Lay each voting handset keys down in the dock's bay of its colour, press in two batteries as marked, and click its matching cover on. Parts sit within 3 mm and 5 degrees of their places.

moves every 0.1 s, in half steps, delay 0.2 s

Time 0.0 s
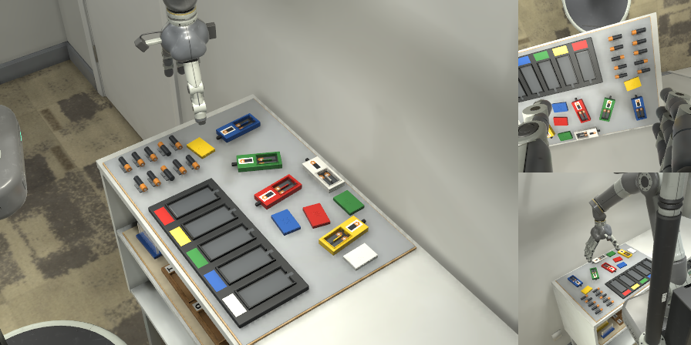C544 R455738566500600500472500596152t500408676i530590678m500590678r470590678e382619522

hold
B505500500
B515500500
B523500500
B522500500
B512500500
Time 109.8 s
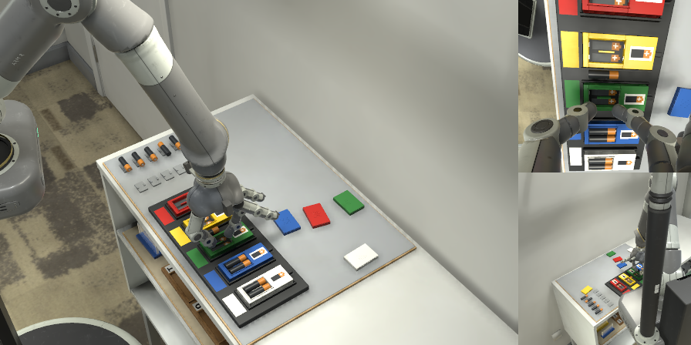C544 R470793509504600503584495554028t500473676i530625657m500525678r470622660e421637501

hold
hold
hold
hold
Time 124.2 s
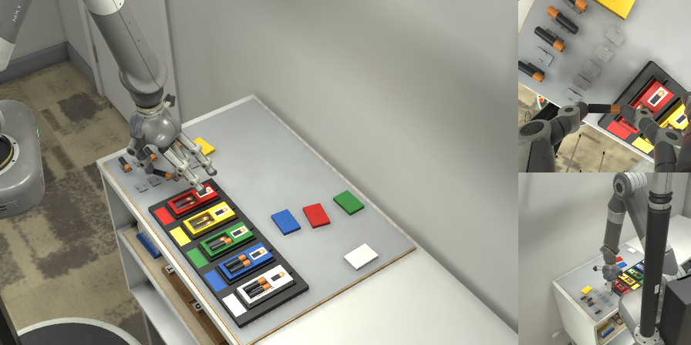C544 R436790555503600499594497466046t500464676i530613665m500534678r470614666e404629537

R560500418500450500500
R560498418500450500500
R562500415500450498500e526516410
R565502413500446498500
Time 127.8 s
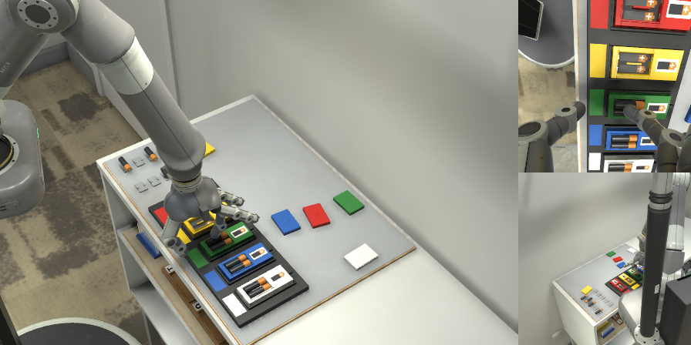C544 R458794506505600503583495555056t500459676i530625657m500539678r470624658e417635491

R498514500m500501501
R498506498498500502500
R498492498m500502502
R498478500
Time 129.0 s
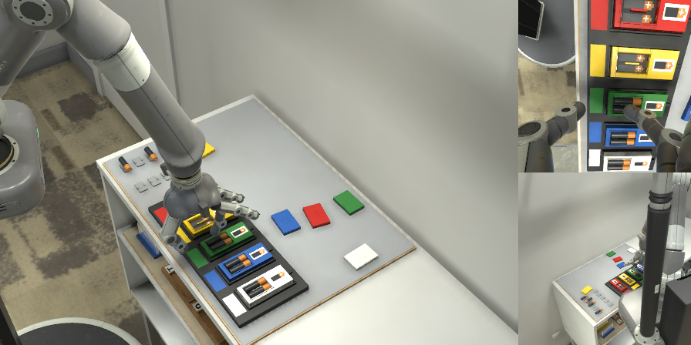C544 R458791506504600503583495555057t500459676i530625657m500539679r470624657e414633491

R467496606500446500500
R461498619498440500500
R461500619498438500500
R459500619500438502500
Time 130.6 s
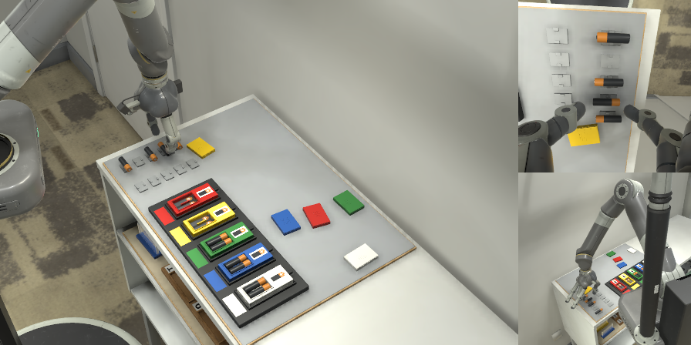C544 R431796593498600502446497584057t500459676i530625657m500539679r470624657e426646536

hold
hold
R502514500
R502528500500502500500
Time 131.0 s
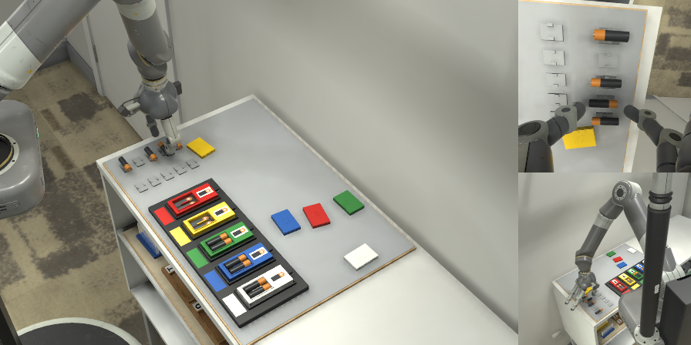C544 R431797594498600503445496583057t500459676i530625657m500539679r470624657e426646537

R502526500
R500514498t500504500m500495500
R500504500t500505500m500494500
R500502500t500505500
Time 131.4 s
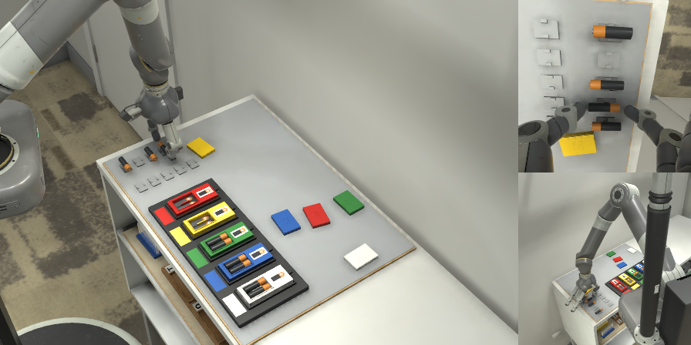C544 R431802594498600503446497584057t500459676i530625657m500539679r470624657e428649540

Rt500505500m500494500
Rt500501500m500499500
Rt500502500i500499501m500495499r500498502
R500498500t500502499i500497503r500494505
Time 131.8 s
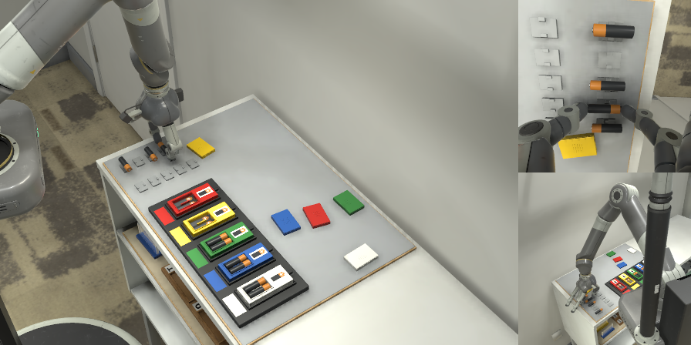C544 R431803594498600503446496584048t500463676i530625657m500534679r470624657e428650540

R500490500t500503499i500495504m500494498r500493506
R500480500r500494505
R498474500i500497503m500495499r500494504
R500472498i500495504
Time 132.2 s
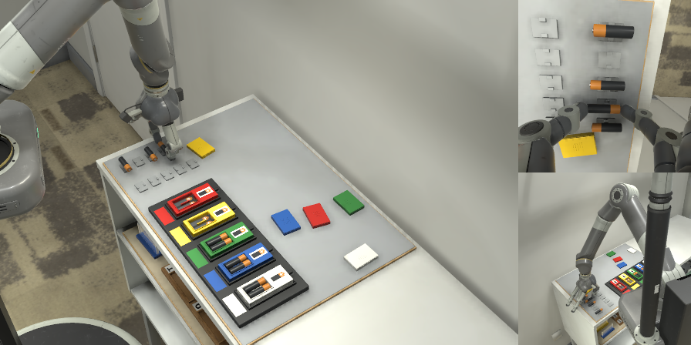C544 R431802594498600503446496584047t500463676i530622660m500533678r470620661e427649539

R502480498
R500490502
Rr500499501
R500500500
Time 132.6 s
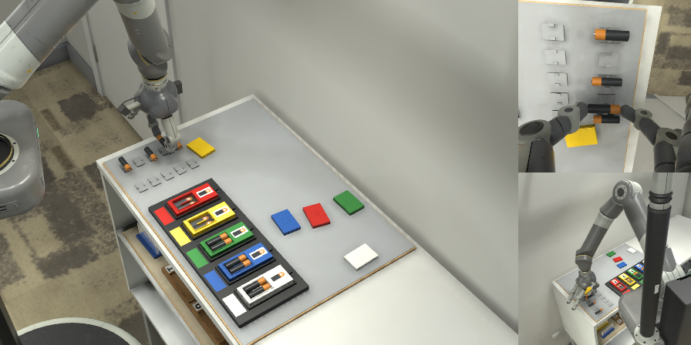C544 R431796594498600503446496584046t500464676i530616664m500533678r470614665e425646536

hold
hold
R504486489500506500500
R510474476500516500500
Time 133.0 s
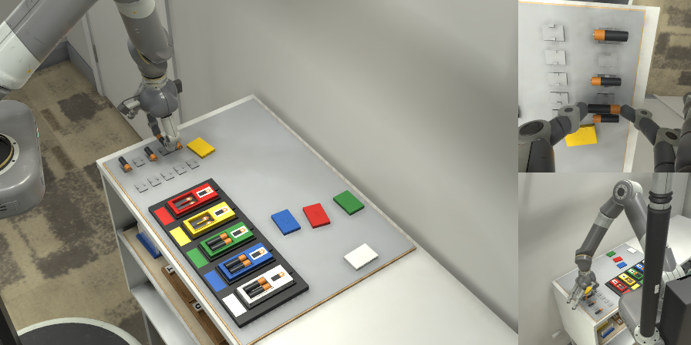C544 R431796594498600503446496584046t500464676i530615665m500533678r470613666e425646536

R523470447500534500500
R533476423500550500500
R538486410500558500500
R539496405500560502500
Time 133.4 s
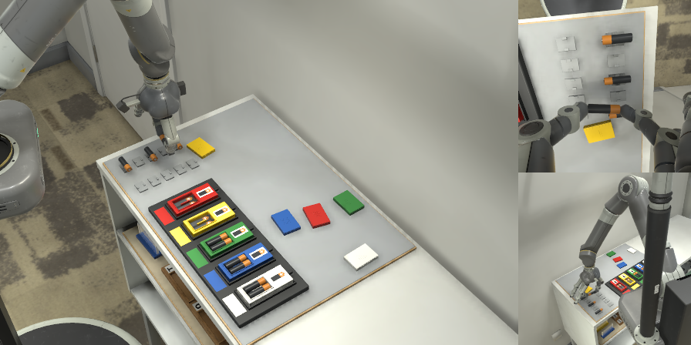C544 R434791586499600503463497593046t500464676i530615665m500533678r470613666e423641531

R540500407500560500500e493486450
R540500407498560500500e492488455
R539500405498560500500e491488461
R538500406500560500500
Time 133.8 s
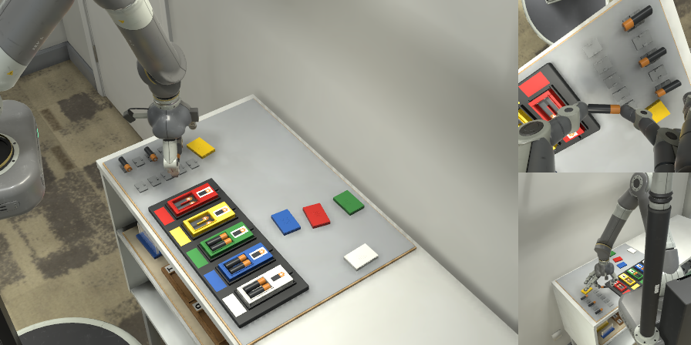C544 R443790565500600504509496600046t500464676i530615665m500533678r470613666e419636520

R540500407500562500500
R542500407498562500500
R540502407498560500500
R537506412500556500500
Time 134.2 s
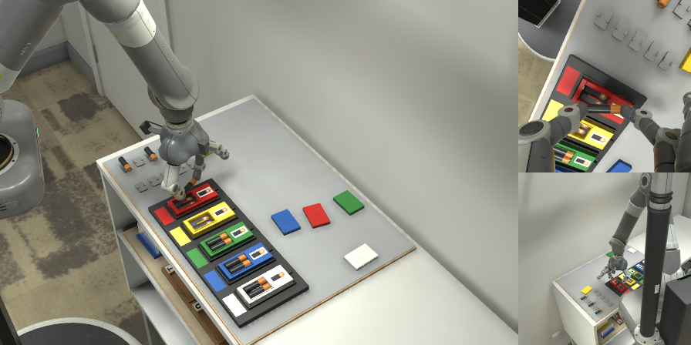C544 R452790544502600503554496584046t500464676i530615665m500533678r470613666e417633510

R528512432500542498500
R517516458498526498500
R509512482498514500500
R503506495
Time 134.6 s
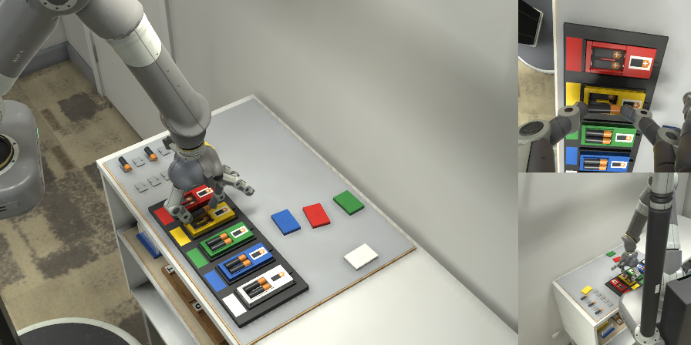C544 R459792526503600502582497556046t500464676i530615665m500533678r470613666e418635503

R500502498
hold
hold
hold
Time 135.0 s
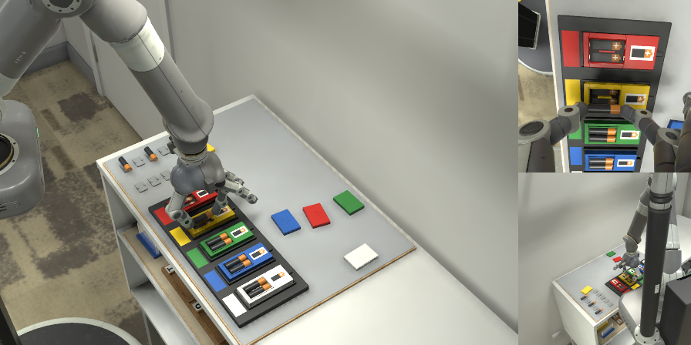C544 R460793525503600502584497555046t500464676i530615665m500533678r470613666e419635503

hold
R500510500
R500518500
R500516502
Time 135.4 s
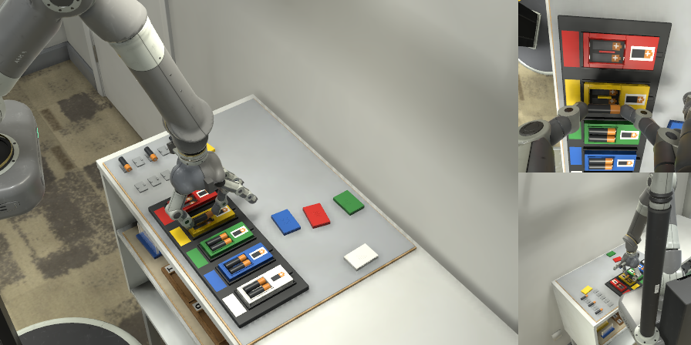C544 R459794525503600502584497555046t500464676i530615665m500533678r470613666e420636504

R502510500m500497500
Rt500501500m500499500
R500504500t500499500m500501500
R500504500t500498500m500503500
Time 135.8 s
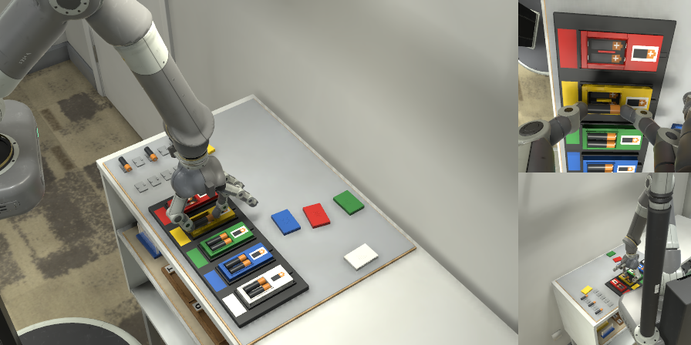C544 R460796525503600502584497555046t500463676i530615665m500533678r470613666e421637504

Rt500496500m500504500
Rt500496500m500505501
Rt500496500m500505501
Rm500506501
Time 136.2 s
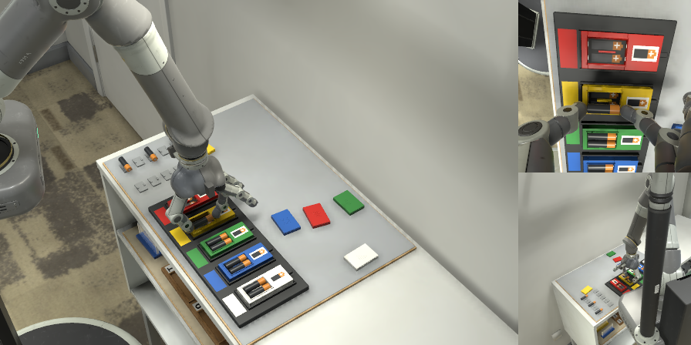C544 R460796525503600502584497555050t500461676i530615665m500534677r470613666e421637505

hold
Rt500501500m500507501
R500500500t500501500
R500486500m500506501
R498474498m500504501
R477476484i500504497m500499500r500505496
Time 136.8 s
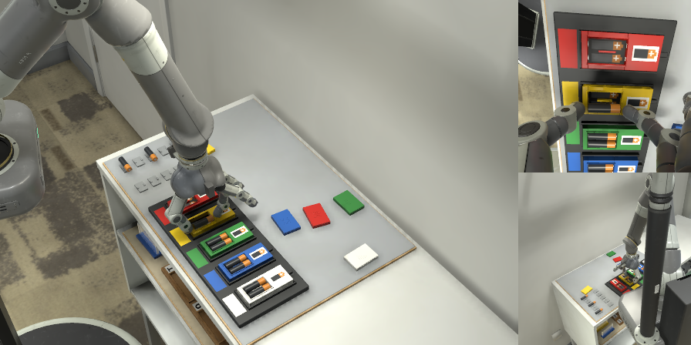C544 R460796525503600502584497555057t500459676i530615665m500539678r470613666e421637505

R456488470502502498500i500507494r500508494
R458498471i500508494m500497500r500509493
R468506480502500500500i500506495r500507494
R484516489i500504497m500499500r500505496
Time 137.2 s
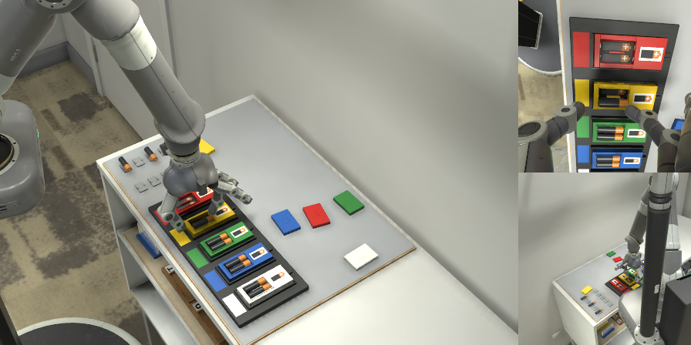C544 R455792522504600502584496554059t500459676i530618663m500541678r470616663e416633502

R495522495500500500500
R498520500
R498516500i500501499
R498514500
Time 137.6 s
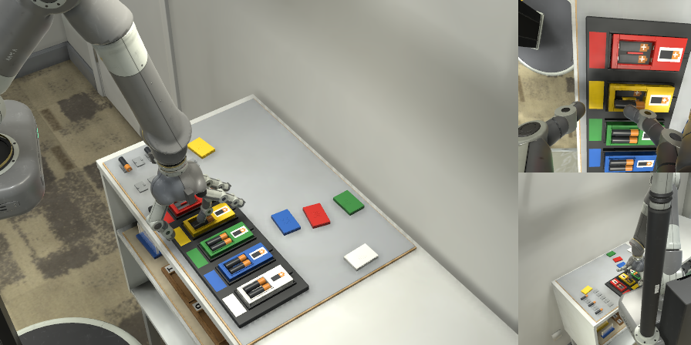C544 R450795519505600503584494554057t500459676i530624658m500539678r470624657e416633502

R498510498m500500501
R498494498
R498480500
R500476502
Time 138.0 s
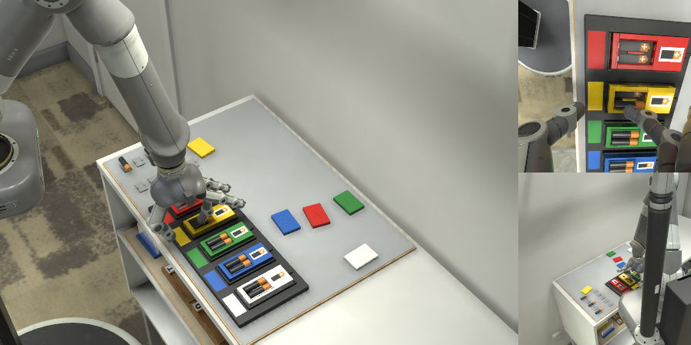C544 R450795519506600504584493554057t500459676i530623658m500540677r470625657e416633502

R500482500
R500492500
hold
hold
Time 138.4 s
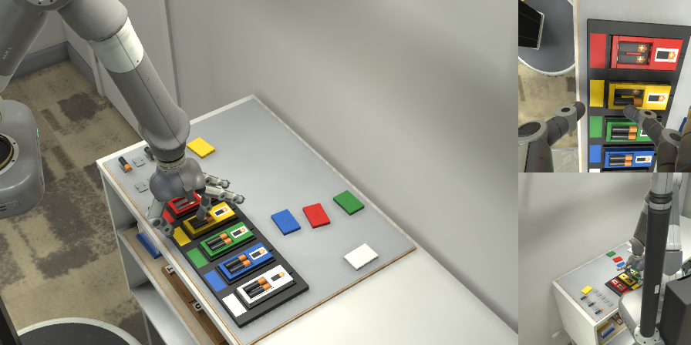C544 R450791519505600503584494554057t500459676i530623658m500539678r470625657e413631501

R495496515500510500500
R488492533500522500500
R478492555500534500500e489490551
R469496573500544500500e490492567
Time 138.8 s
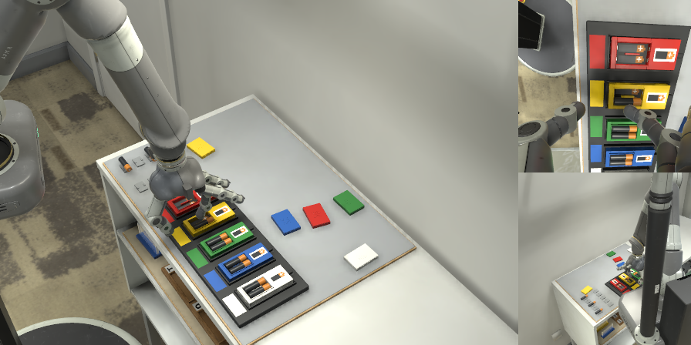C544 R449791521504600503587495550057t500459676i530623658m500539678r470625657e412630505

R466498580500550500500e487494576
R468500581500552500500e485496574
R468500581500552502500
R465500584500554502500
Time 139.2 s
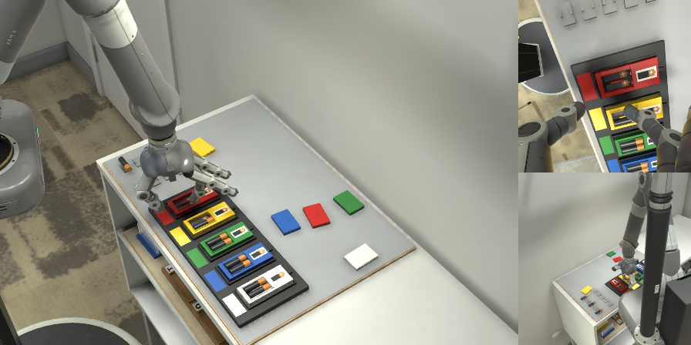C544 R444790535505600501597495522057t500459676i530623658m500539678r470625657e410628516

R465500588500556500500
R464500592500558500500
R461500597500558502500
R461500597500560502500
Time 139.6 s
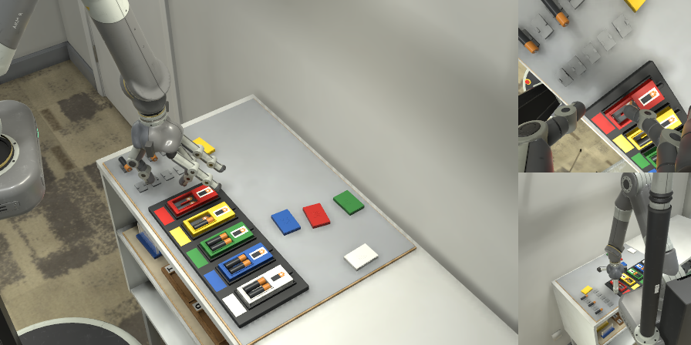C544 R437790554505600499598495479057t500459676i530623658m500539678r470625657e405628534

R462502594502560500500
R462512592502558500500
R465524586500554500500
R476530559500538500500
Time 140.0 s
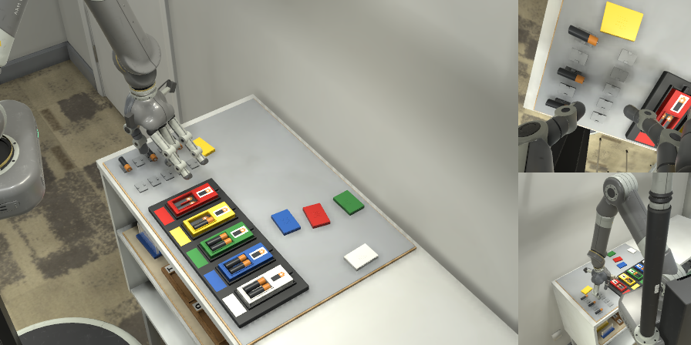C544 R428790575503600497577496437057t500459676i530623658m500539678r470625657e397630551

R488532533502520500500
R496522511502508500500
R498508502502502500500
hold
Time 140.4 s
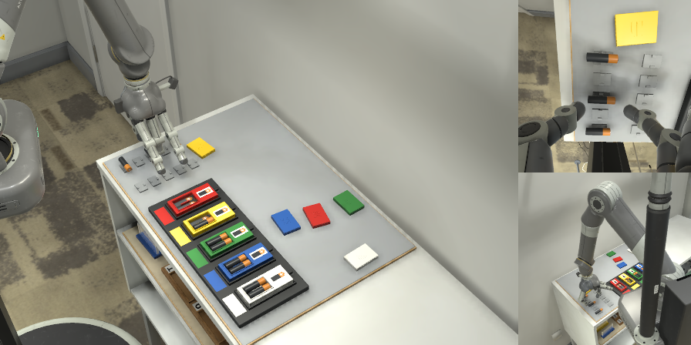C544 R423797589502600496554496416057t500459676i530623658m500539678r470625657e393637565

R500500500
hold
hold
R500516498
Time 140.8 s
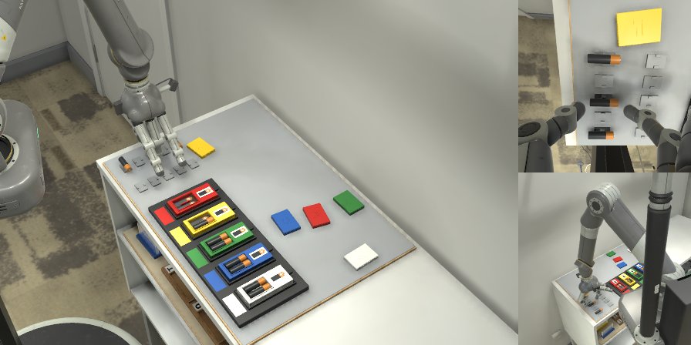C544 R422797589502600497554496416057t500459676i530623658m500539678r470625657e394637565

R500528498
R502526498
R502514500500498500500t500504500m500496500
Rt500505500m500495500
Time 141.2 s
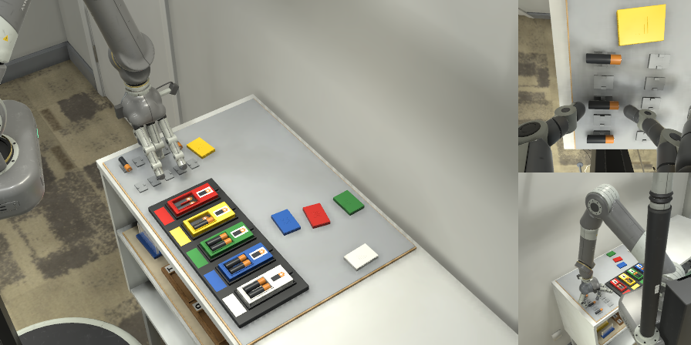C544 R423801589502600497554496416057t500459676i530623658m500539678r470625657e396640567

Rt500505500m500495500
R500500500t500505500m500495500
Rt500505500m500495500
Rt500501500i500501499m500498500
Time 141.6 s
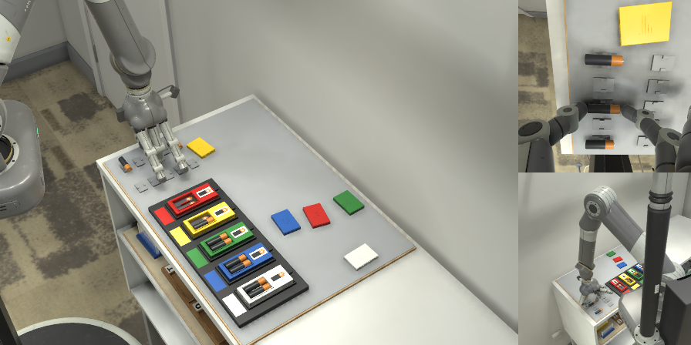C544 R423802589502600497555496416049t500462676i530623658m500535678r470625657e396641567

R500498500t500502499i500499501m500496499r500496503
R500490500i500497502r500494505
R500480498t500503499i500497503m500495499r500493506
R500474498i500497502r500493505e494482481
R500474500i500495504r500494504
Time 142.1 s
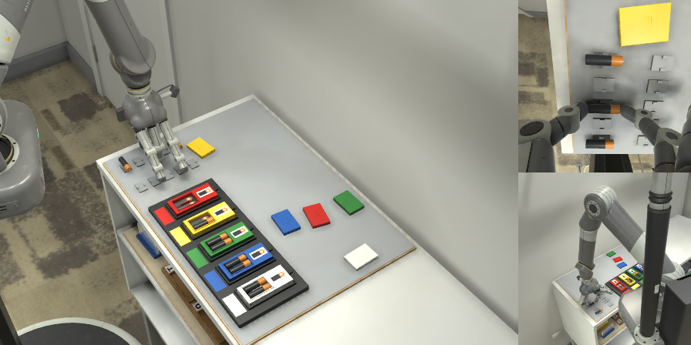C544 R423802589502600497555496416047t500464676i530622660m500534678r470621660e396640567

R500482500
R500490500i500495504r500498501
hold
hold
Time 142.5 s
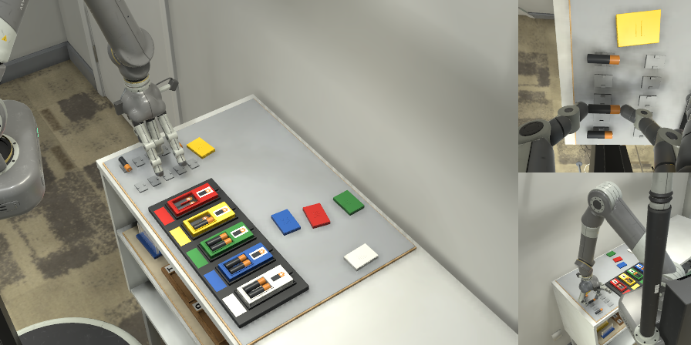C544 R423796589502600497555496416047t500464676i530616664m500534678r470614665e394636563

hold
R506484489500492500500
R515470473500482500500
R530470444500460500500
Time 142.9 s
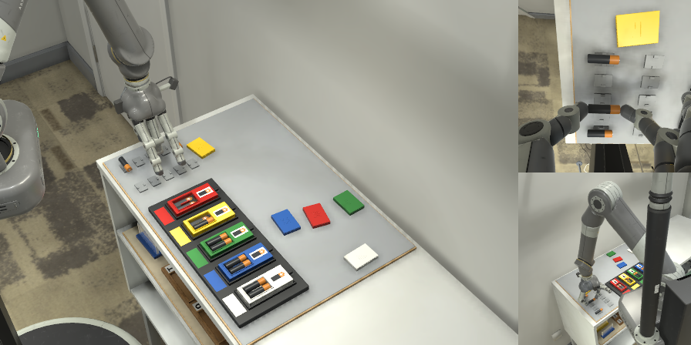C544 R423796589502600497555496417047t500464676i530614666m500534678r470613666e394636563

R546478418500440500500
R554488409500432502500
R554496407500432502500
R551500411500436500500
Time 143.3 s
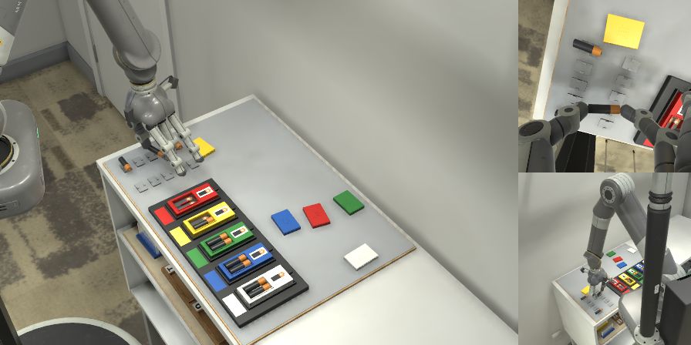C544 R432790572503600498585497447047t500464676i530613666m500534678r470613666e400630547

R548500416498438500500
R546500416498440500500
R548500416500440500500
R548502416500440500500
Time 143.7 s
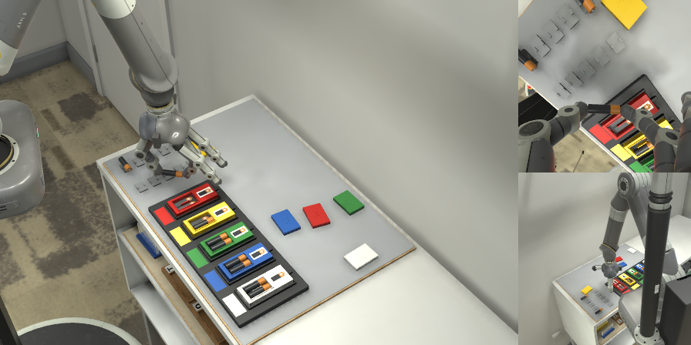C544 R442790555503600500599497488047t500464676i530613666m500534678r470613666e407630534

R548502416500440500500
R546504420500442500500e526514410
R537510438500454498500
R525518457500470500500
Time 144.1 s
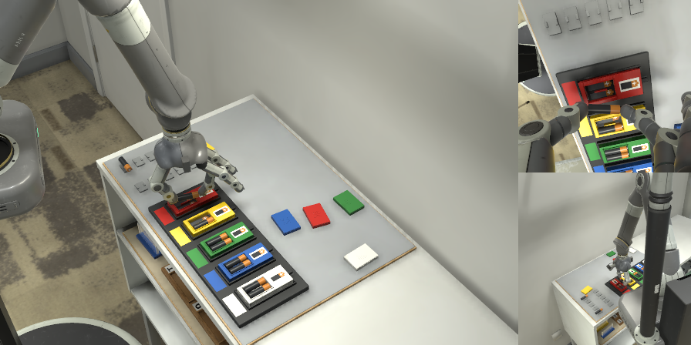C544 R453790535503600502592497540047t500464676i530613666m500534678r470613666e415632510

R512514479498484500500
R505508493498494498500
R502502498500498498500
hold
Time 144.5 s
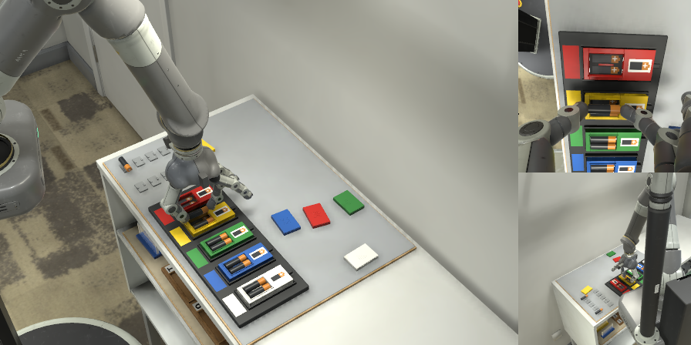C544 R457793529503600502584497554047t500464676i530613666m500534678r470613666e419635505

hold
R500500500500500500500
hold
R500508502
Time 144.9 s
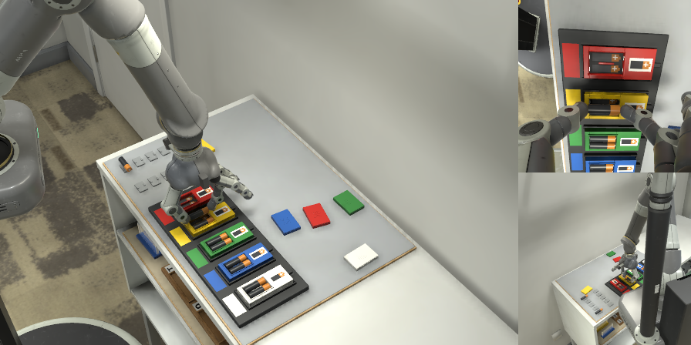C544 R457793528503600502584496554047t500464676i530613666m500534678r470613666e419635505

R500516502498498502500
R502516502
R502510502t500502500m500497499
R500504500t500501500m500499500
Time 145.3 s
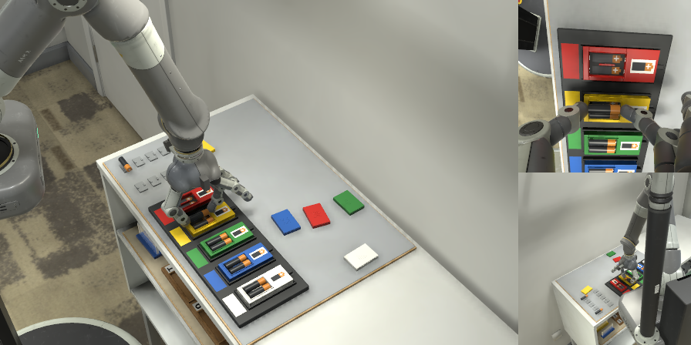C544 R457796529502600501584498555046t500464676i530613666m500534678r470613666e421637506

Rt500499500m500501500
Rt500498500m500503501
Rt500496500m500504501
Rt500496500m500505501
Rm500506501
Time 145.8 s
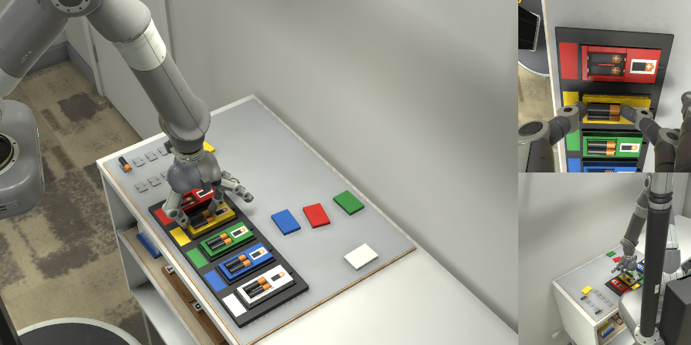C544 R457796529502600501584497555049t500461676i530613666m500534678r470613666e421637506

Rt500499500
Rm500506501
Rm500506501
R500500500m500506501
R500488500m500506501
R496474499m500505501
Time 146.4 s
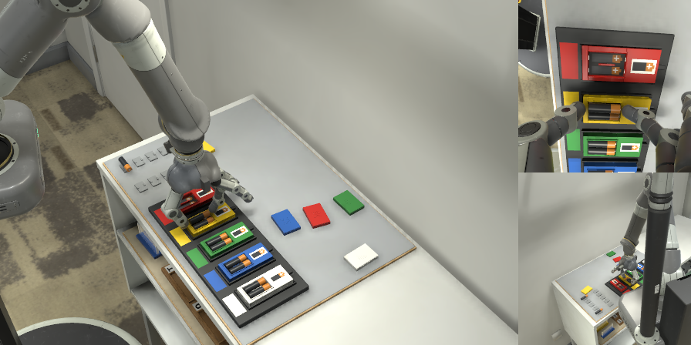C544 R457796529502600501584497555054t500459676i530613666m500537678r470613666e421637506

R477476484502500498500i500505497m500500499r500505497
R458488469i500508494m500498499r500508494
R458498469502500498500i500508493m500497499r500508494
R469506477i500505495r500507495
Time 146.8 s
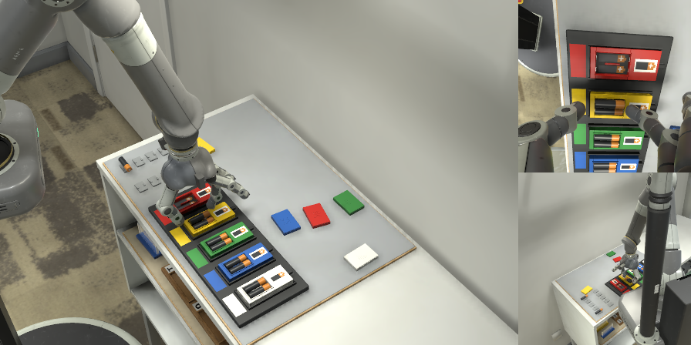C544 R454792526503600502583496555059t500459676i530616664m500542678r470615664e417634504

R484516489502500500500i500505496r500505496
R495522497
R498520500i500505496r500501499
R498516500i500505496m500500501
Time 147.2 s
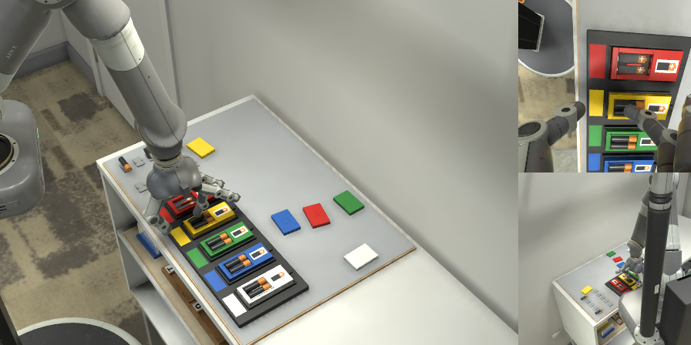C544 R448794522505600503583494555057t500459676i530619662m500540678r470624658e415632504

R498514498i500503497
R498508500
R498494500i500502498m500500502
R498478500
